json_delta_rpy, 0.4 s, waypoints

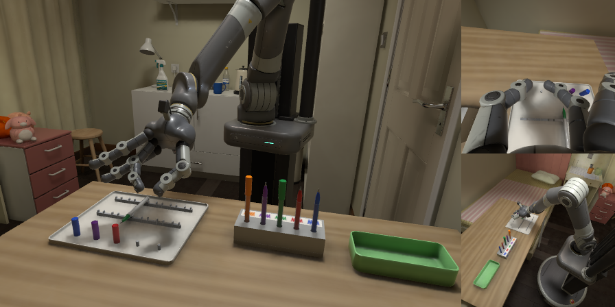R 677 15 137, 78 16 -60, 23 -97 4, 21, tips 0 -23 176, 30 122 159, 0 21 178, -30 123 158. Camera 1128 422 406, -85 -42 -32, -45 89 2

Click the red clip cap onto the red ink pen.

{"arm": {"position": {"x": 36.9, "y": -58.0, "z": -35.5}, "rotation": {"roll": 0.2, "pitch": -0.7, "yaw": -12.7}, "thumb": {"thumb_x": 0.0, "thumb_y": 0.6, "thumb_z": -0.1}, "index": {"index_x": 0.0, "index_y": 2.9, "index_z": -2.8}, "middle": {"middle_x": 0.0, "middle_y": 0.1, "middle_z": 0.0}, "ring": {"ring_x": 0.0, "ring_y": 2.0, "ring_z": -1.9}}}
